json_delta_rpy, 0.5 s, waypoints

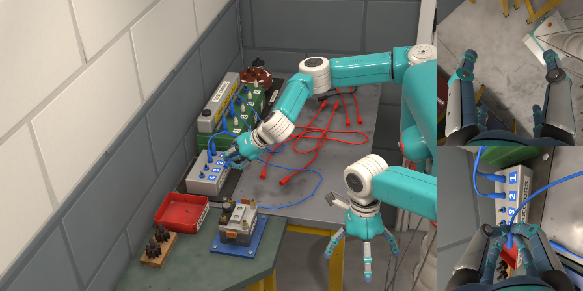R 627 -125 925, 65 -32 -69, -24 77 -59, 9, tips 0 -8 122, 10 0 122, 0 14 122, -15 0 122. L 328 346 984, -1 -1 -100, -1 -100 1, 126, tips 0 73 123, 73 0 123, 0 -73 123, -73 0 123. Base. Camera 528 1243 1881, 8 -83 -55, -100 -4 -9

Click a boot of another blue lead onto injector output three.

{"right": {"position": {"x": 31.9, "y": -15.2, "z": 26.0}, "rotation": {"roll": -36.8, "pitch": 5.1, "yaw": 21.4}, "grip": 0.00, "thumb": {"thumb_x": 0.0, "thumb_y": 19.2, "thumb_z": -13.8}, "index": {"index_x": -28.6, "index_y": 0.0, "index_z": -22.3}, "middle": {"middle_x": 0.0, "middle_y": -29.6, "middle_z": -20.5}, "ring": {"ring_x": 27.9, "ring_y": 0.0, "ring_z": -19.4}}, "left": {"position": {"x": 0.2, "y": 0.0, "z": 0.0}}}
